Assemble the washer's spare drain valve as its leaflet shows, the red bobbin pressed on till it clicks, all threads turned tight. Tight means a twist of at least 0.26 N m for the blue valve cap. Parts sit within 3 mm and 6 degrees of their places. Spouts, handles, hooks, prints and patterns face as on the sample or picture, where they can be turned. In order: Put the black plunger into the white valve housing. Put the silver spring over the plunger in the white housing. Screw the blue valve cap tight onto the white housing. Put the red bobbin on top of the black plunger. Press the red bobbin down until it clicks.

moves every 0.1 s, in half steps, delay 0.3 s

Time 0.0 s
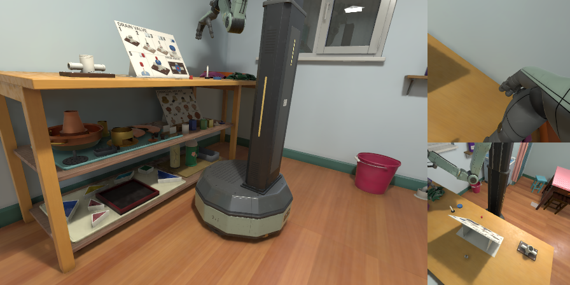C518 R477431670500600500420500560115t519487648i527625649m505626650r484626645e524424590

hold
B500500498
B500500492
B500500483
B500500474
R503500501 B500500467
B500500460
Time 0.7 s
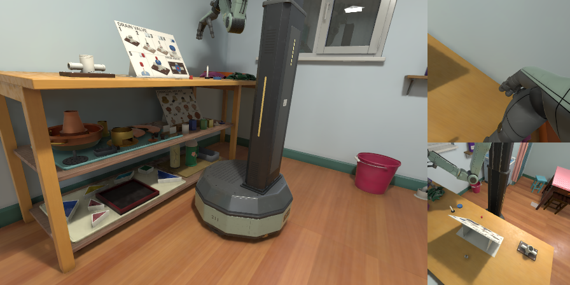C518 R479431671500600500421500561115t519487648i527625649m505626650r484626645e525424590

B500500453
B500500447
R503500501 B500500443
B500500439
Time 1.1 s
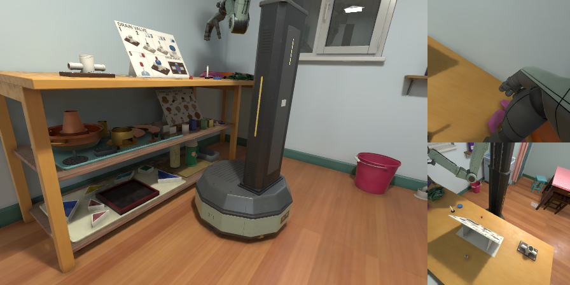C518 R494431679500600500428500569115t519487648i527625649m505626650r484626645e529424592

B500500437
B500500435
B500500434
B500500434
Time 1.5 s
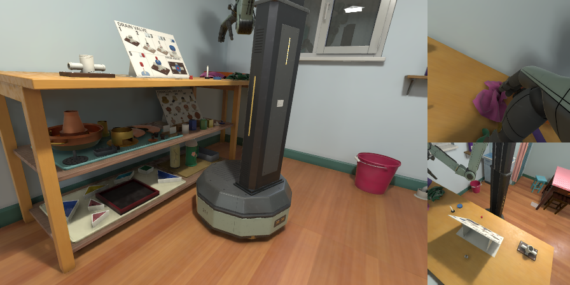C518 R520431687500600500441500581115t519487648i527625649m505626650r484626645e539424595

B500500435
B500500438
B500500442
B500500446
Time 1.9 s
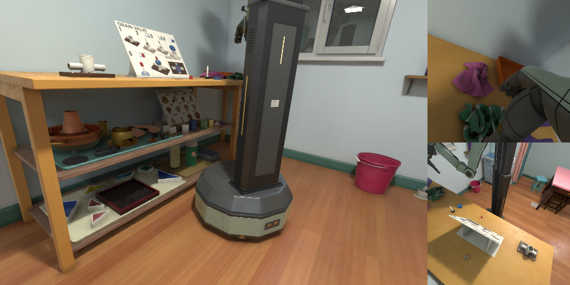C518 R546431690500600500456500590115t519487648i527625649m505626650r484626645e550424597

B500500452
B500500458
R498500501 B500500465
B500500472
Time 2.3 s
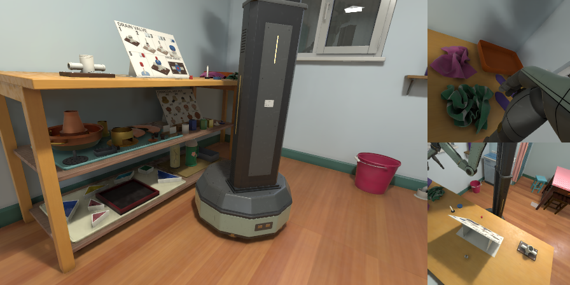C518 R576431688500600500475500597115t519487648i527625649m505626650r484626645e560424596

B500500480
R497498499 B500500488
R496498500 B499500496
B492500500
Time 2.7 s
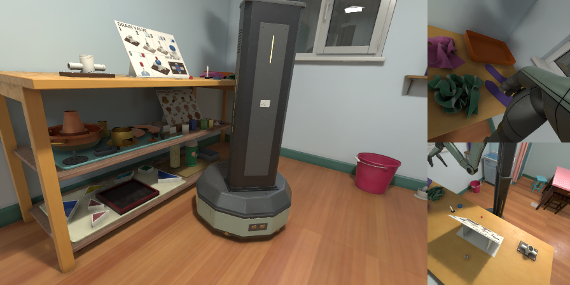C518 R590431685500600500485500599115t519487648i527625649m505626650r484626645e566424595

B480500501
B468500500
B458500500
B451500500
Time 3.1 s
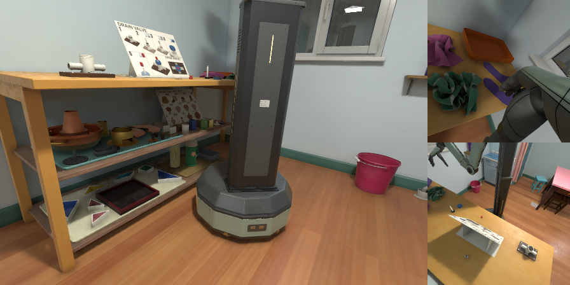C518 R592431683500600500486500599115t519487648i527625649m505626650r484626645e567424593

B446500500
B445500500
B448500500
B453500500
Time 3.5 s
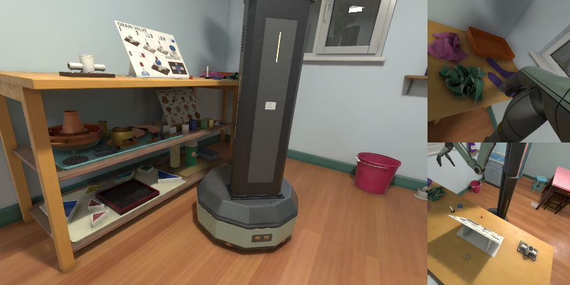C518 R594430666500600500486500599115t519487648i527625649m505626650r484626645e570424576

R501502502 B460500500
B470500500
B483500500
hold
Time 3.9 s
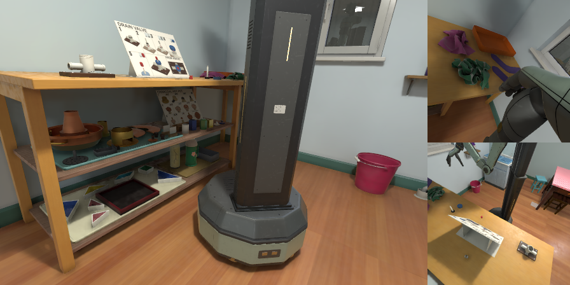C518 R598430641500600500486500599115t519487648i527625649m505626650r484626645e573424553

hold
hold
hold
hold
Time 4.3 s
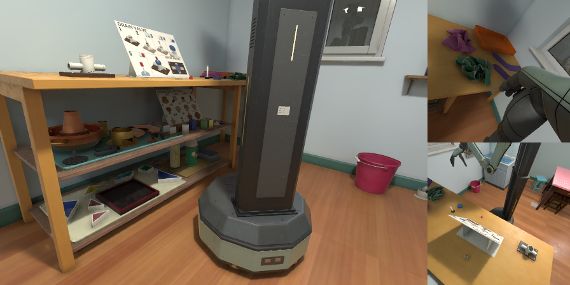C518 R599430634500600500486500599115t519487648i527625649m505626650r484626645e574424545

hold
hold
hold
hold
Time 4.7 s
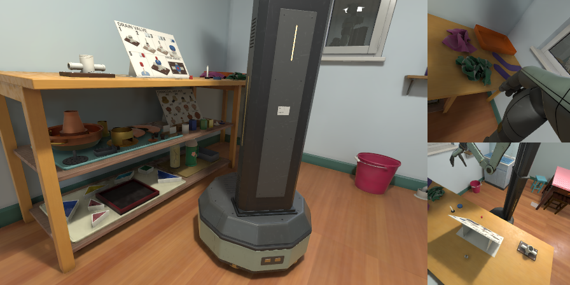C518 R599430635500600500486500599115t519487648i527625649m505626650r484626645e574424545

Ri501500500r500496501
Ri502500500m501500500r500473498
Ri503500500m502500500r501433476
Rm503500500r502431446
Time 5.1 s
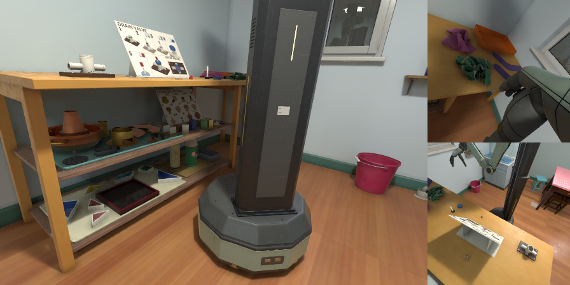C518 R599431635500600500486500599115t519487648i527625649m505626650r484626645e574424545

Rr503458440
Rr502489460
hold
hold
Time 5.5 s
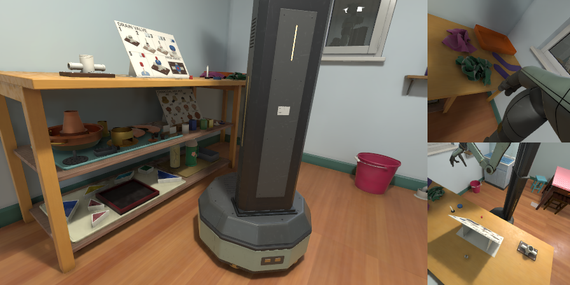C518 R599431635500600500486500599115t519487647i530625649m508626650r485552606e574424545

R479504503500498500500t500502501i500495501m500498500
R454508506500496500500t500506501i500492501m500494500
R426514508500494500500t500509501i500490500m500491500
R406518511500492500500t500511501i500490500m500490500
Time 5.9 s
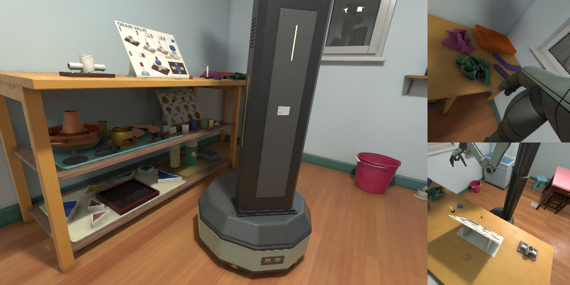C518 R599431635500600500486500599115t519487647i530625649m508626650r487548580e574424545

R395520512500490500500t500509501i500490500m500489500
R393522513500490500500t500506500i500490500m500489500
R394522514501490502500t500503498i500489500m500489500
R396522513501490502500t500502498i500489500m500490500
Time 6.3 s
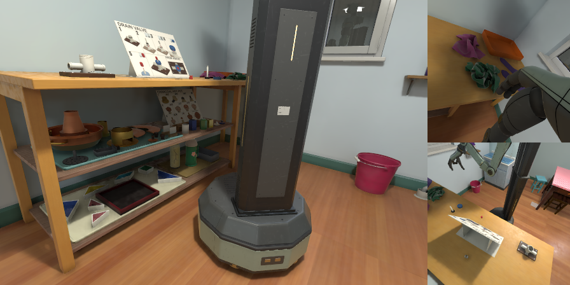C518 R581434637500600500481500598097t520497649i530611650m508615650r487548580e568426543

R397520515501488502500t500506500i500489500m500489500
R395520516501488502500t500509500i500490500m500489500
R397520515501490502500t500511500i500490500m500489500
R397522515500490500500t500511500i500489500m500489500
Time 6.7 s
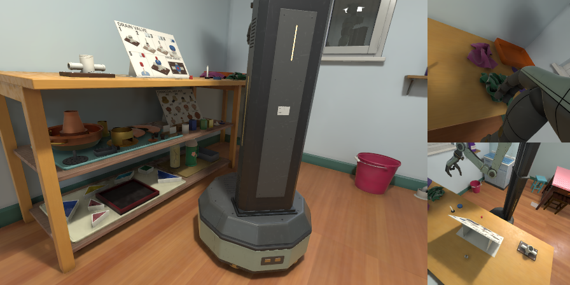C518 R558439641500600500473501596076t520503649i530597650m508601650r487548580e560427541

R395520516500490500500t500511500i500495500m500489500
R395518516501490502500t500511500i500495500m500495500
R397518515501492502500t500511500m500496500
R397518515501492502500t500502500i500499500m500499500
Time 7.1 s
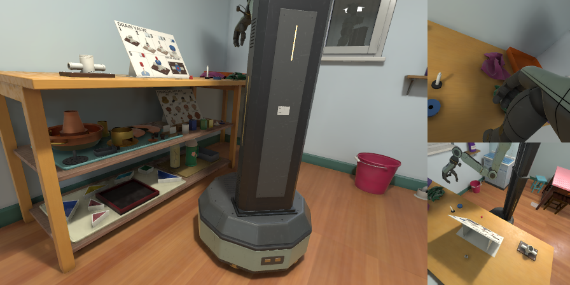C518 R538443644501600499467501594053t520514649i530586650m508588650r487548580e554427542

R394518514501490502500t500508498i500495498m500494498r500500498
R398518513501492502500t500501500i501500500m500499500r500500499
R403514510503492501500t500504500
R415512507503494501500t500506499i500498500m500498500
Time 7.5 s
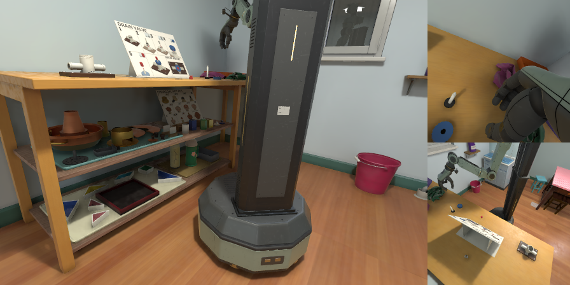C518 R511448648501600499459501591036t520526649i530581650m508581650r487548580e547425546

R436508506501496502500t501518496i499491498m500492497r500500497
R460506503t500501500i500501500m500501500r500500501
R481502502501498502500
Rm500506502
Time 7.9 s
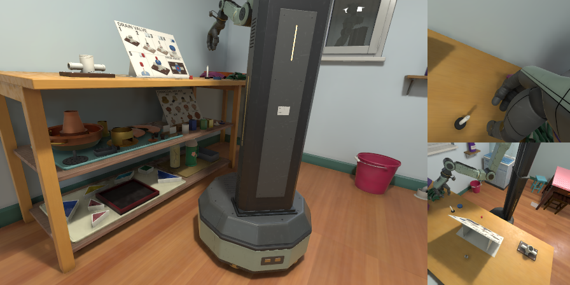C518 R491451650501600499455501589026t520533648i531579650m508578649r487548579e540422550

R500500500
hold
R500502500
R500516500
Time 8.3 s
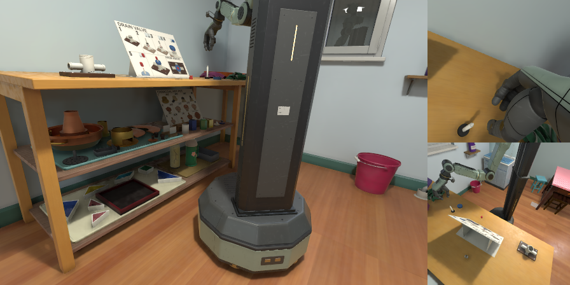C518 R487452650500600500454501589029t520532648i531581650m508581650r487548580e538422551

R499534498
R496558495
R493578494501502502500
R493584494
R496580495
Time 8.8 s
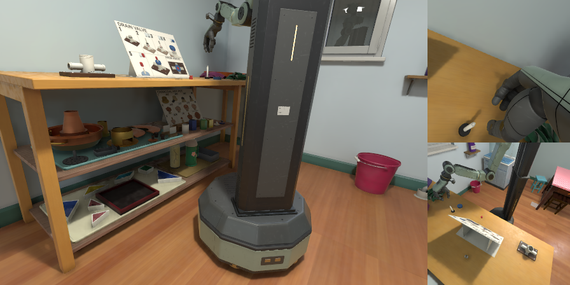C518 R487454650500600500454501589029t520532648i531581650m508581650r487548580e538422550

R496568497
R499556498
R500540500
R500528500
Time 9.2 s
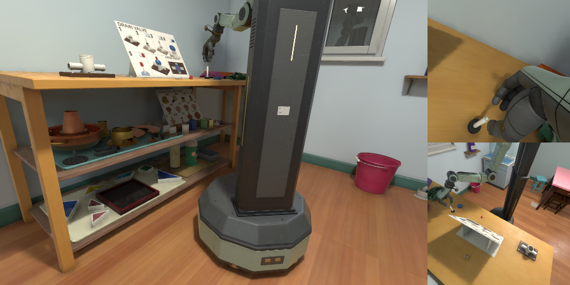C518 R486473649500600499454500589030t520532648i531581650m508581650r487548580e539424547

R500516500
R502504499500502500500
hold
hold
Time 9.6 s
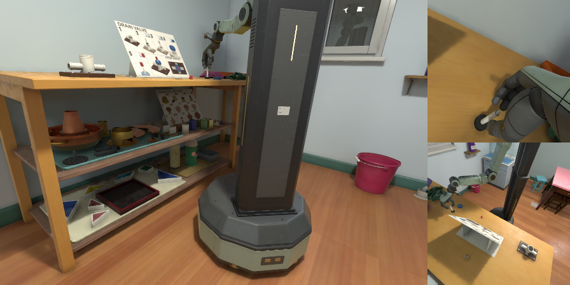C518 R485482649500600500454500589030t520532648i531581650m508581650r487548580e539424546

Rt500501500i500498500m500498500
R498502501t500504500i500495500m500495500
Rm500495500
Ri500495500m500495500
Rt500503500i500495500m500495500
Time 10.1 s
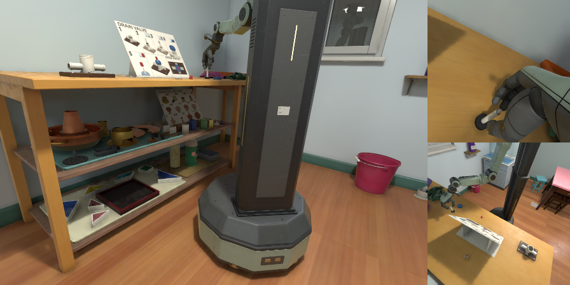C518 R486483649500600500455500589029t520532648i531581650m508581650r487548580e539424546

Ri500495500m500495500
Rt500503501i500495500m500495500
Rt500503501i500495500m500495500
Rt499504500i500495500m500495500
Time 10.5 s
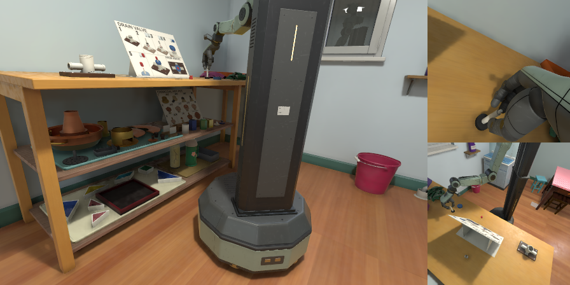C518 R485483649500600500455500589020t520536648i531575650m508575650r487548580e539424546

Rt499506500i500494500m500495500
Rt500506500i500494500m500494500
Rt500506500
Rt500504498i499499499m500498498r500500499
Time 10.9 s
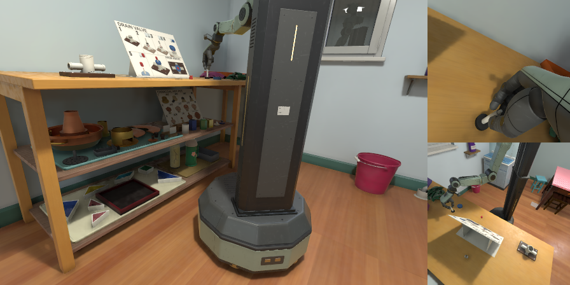C518 R485483649500600500455500589008t520540649i531568650m508568650r487548580e539424546

Rt501505498i499499499r500500497
R500498500r500500496
R500482500502502499500r500500496
R502462499502504499500t500503499r500500497
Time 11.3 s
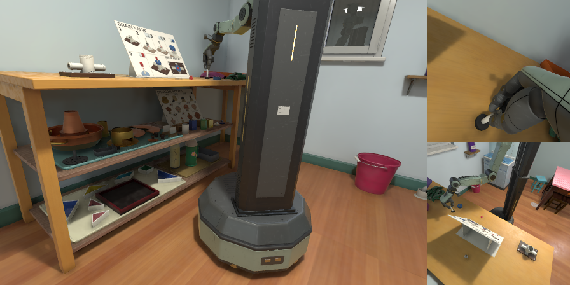C518 R485483649500600500455500589002t519543650i531563651m508565651r487548580e539424546

R504434498500506500500r500501498
R507414497500508500500r500501498
R523408487500508500500
R544416477497508499500t500504499
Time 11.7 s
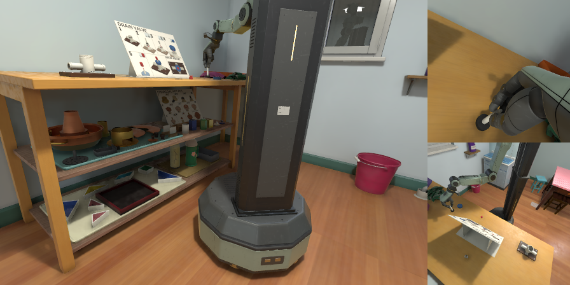C518 R485479649500600500456500590002t520543649i531564650m508565650r487548575e539424546

R568440466497510499500
R582464459499510498500m500497499r500501499
R591486455499508498500
R593498454498508501500r500501499
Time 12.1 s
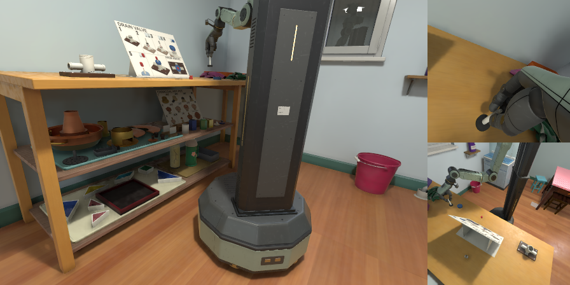C518 R491461646500600501462499593002t520543649i531564650m508565650r487549573e541425544

R593504454497508499500
R595504453499508498500
R595502453499508498500
R592502452499510498500
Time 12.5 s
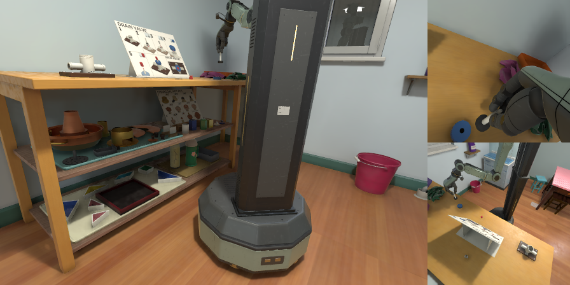C518 R507456638500600501468499595002t520543649i531564650m509565650r487550572e548429533

R583502456499510498500
R573504463499508498500
R554502475499508498500
R533502485
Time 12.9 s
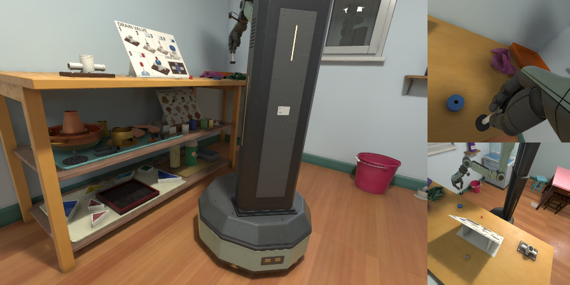C518 R530456626499600501475499597002t520543649i531564650m509565650r487551572e554431519

R514502493
R505502497497502499500
hold
hold
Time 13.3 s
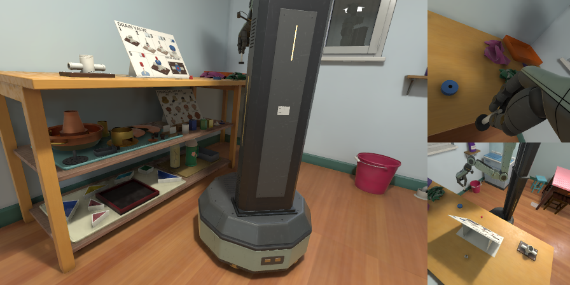C518 R542456620500600501480499598002t520543649i531564650m509565650r487551572e555431511

hold
B500500502
B500500507
B500500512
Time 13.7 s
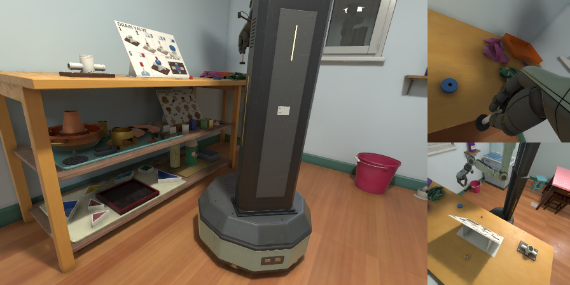C518 R543457620500600500481500598002t520543649i531564650m509565650r487551572e555431511

B500500517
B500500522
R498500501 B500500527
B500500531
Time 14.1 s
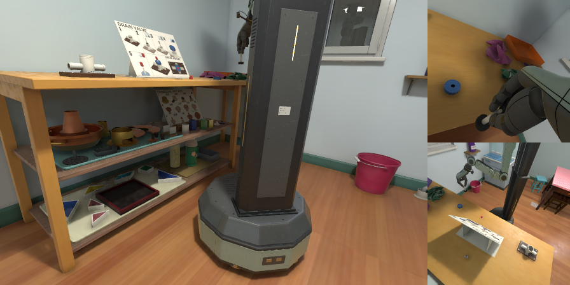C518 R539457619500600500479500598002t520543649i531564650m509565650r487551572e555431511

B500500535
B500500538
R499498498 B500500542
B500500547
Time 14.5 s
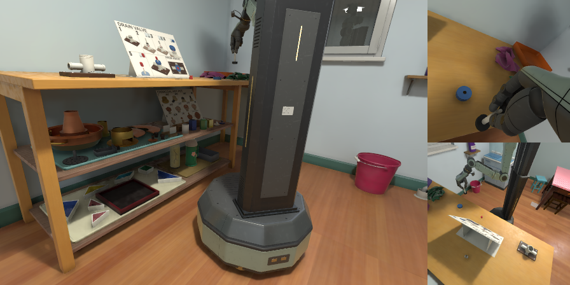C518 R530457618500600500471500596002t520543649i531564650m509565650r487551572e553431511

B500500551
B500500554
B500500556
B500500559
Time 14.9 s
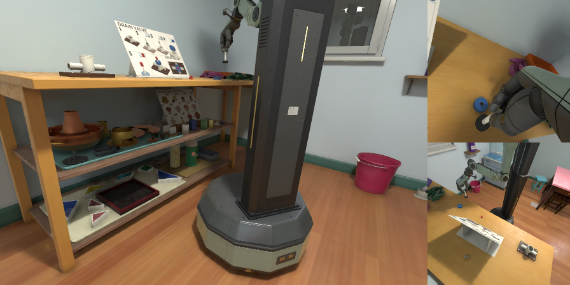C518 R511456612500600500458500591002t520543649i531564650m509565650r487551572e551431510

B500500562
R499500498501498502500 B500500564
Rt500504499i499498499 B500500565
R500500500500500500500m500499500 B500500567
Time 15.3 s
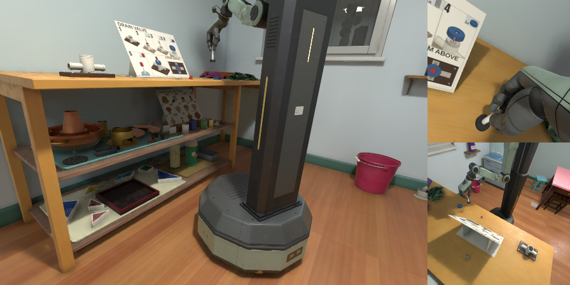C518 R491457602500600500442500582002t519543649i531564650m509565650r487551572e548431509

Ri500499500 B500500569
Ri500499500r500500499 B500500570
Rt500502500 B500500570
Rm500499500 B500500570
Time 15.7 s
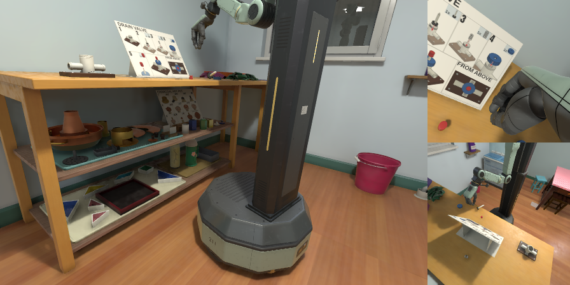C518 R472457588500600500428500570000t520548648i530562649m508562649r487551572e545431506

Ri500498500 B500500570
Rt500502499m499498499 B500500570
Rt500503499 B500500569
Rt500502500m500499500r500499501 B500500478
